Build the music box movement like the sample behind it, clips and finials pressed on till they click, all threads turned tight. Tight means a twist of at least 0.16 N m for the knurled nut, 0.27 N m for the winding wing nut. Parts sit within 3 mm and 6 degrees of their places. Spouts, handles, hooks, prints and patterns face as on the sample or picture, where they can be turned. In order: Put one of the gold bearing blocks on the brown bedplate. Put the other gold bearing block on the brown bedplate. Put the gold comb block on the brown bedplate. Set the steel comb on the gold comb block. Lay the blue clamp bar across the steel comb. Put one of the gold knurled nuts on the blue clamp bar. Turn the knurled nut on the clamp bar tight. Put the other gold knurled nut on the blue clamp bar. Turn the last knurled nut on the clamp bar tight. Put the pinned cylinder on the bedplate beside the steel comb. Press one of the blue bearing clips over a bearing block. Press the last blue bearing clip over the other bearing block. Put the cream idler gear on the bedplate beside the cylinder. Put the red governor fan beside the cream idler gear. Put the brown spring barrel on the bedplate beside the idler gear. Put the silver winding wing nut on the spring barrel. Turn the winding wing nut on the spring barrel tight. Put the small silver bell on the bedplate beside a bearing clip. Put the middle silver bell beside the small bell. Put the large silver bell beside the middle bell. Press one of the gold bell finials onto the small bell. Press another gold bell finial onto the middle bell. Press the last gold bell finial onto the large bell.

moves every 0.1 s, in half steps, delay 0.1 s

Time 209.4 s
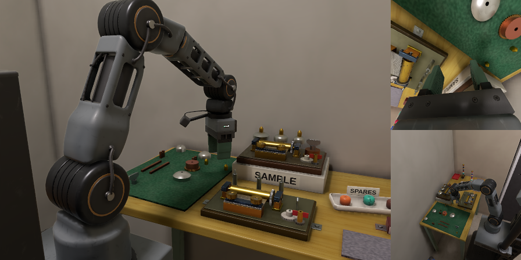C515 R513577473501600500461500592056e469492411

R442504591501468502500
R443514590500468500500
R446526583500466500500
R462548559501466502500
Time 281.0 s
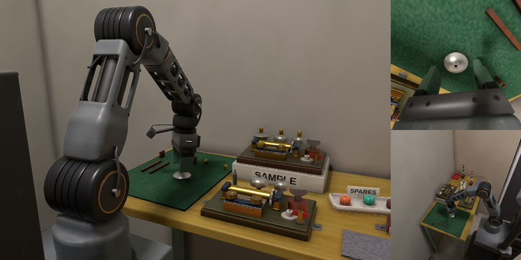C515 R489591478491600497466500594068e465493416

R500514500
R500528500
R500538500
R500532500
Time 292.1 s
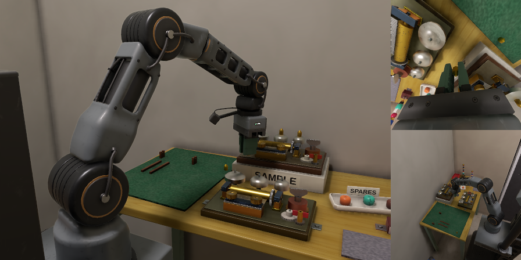C515 R540575460500600500466500594012e481495407

R557502410
R552506418
R543510433
R527516457
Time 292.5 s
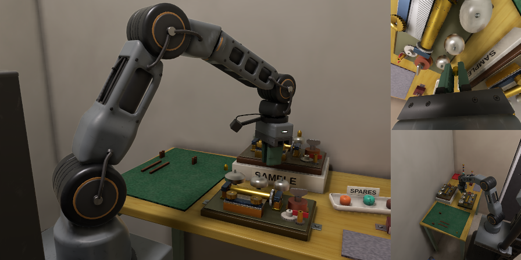C515 R552575441500600500467500594012e485495402

R514518477
R505512492
hold
hold
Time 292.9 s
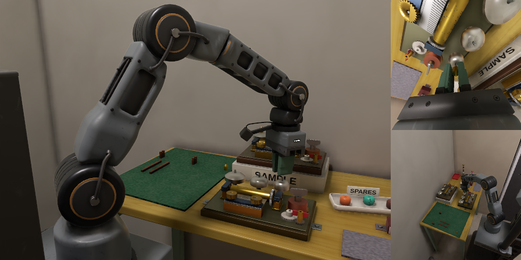C515 R555578437500600500466500594012e486495401

hold
R500502500
R500506500
R500510500
R500510500
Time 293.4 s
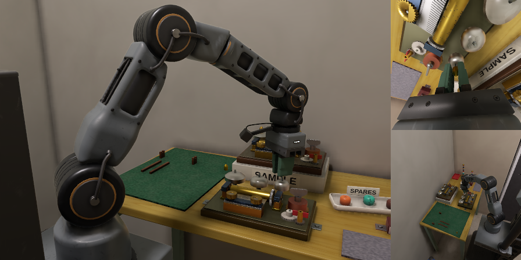C515 R555580437500600500466500594012e486496401

R500510500
R500510500
R500510500
R500510500
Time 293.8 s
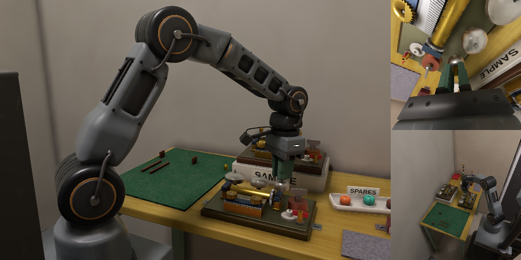C515 R555582437500600500466500594012e487496402

R500508500
hold
hold
R500502500500500500510
R500502500500500500508
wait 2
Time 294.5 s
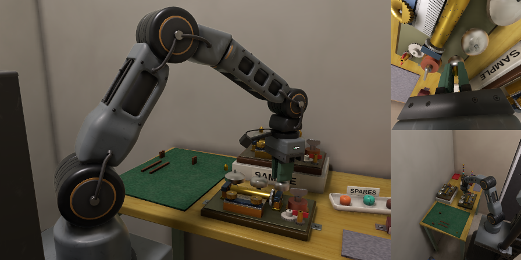C515 R555583437500600500466500594012e487496402

hold
hold
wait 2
R500488500
R498474501500498500505
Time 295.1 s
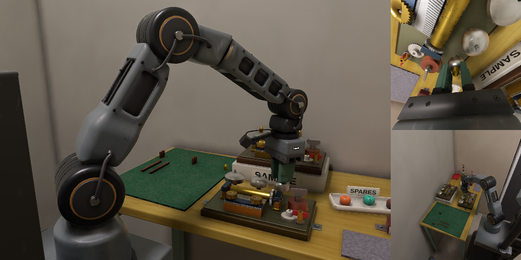C515 R555583437500600500466500594020e487496402

R484456505
R464446511500496500500
R435456520500492500500
R408476527500490500500
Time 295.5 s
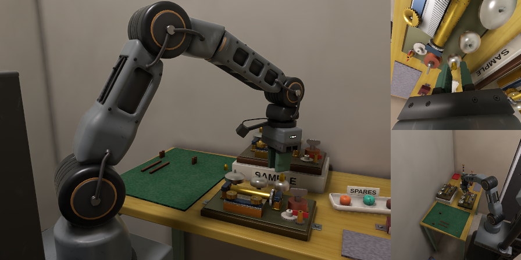C515 R550573439501600500464500593022e479492399

R396492530500488500500
R394498531500488500500
R394500531500488500500
R393502532501488502500
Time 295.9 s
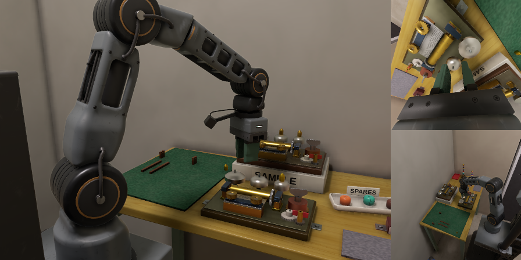C515 R528571445501600500456500590025e466487395

R393502532501488502500
R393500532499488503500
R394500531498488501500
R394500531500488500500
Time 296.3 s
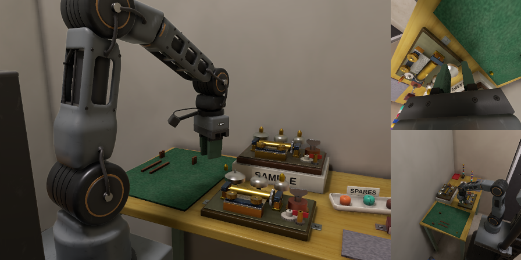C515 R504571451501600500448500586025e457485390

R393502532501488502500
R394502531501488502500
R393500532501488502500
R393500532501488502500
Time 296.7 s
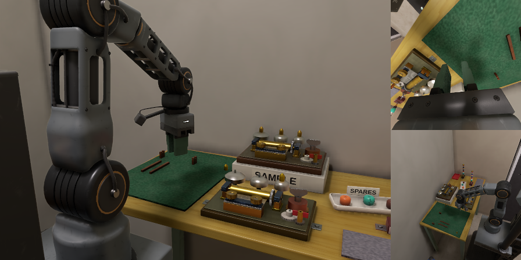C515 R481572458501600500441500581025e453485387

R394500531501488502500
R393500532498488501500
R391502533498488501500
R395510533501488502500
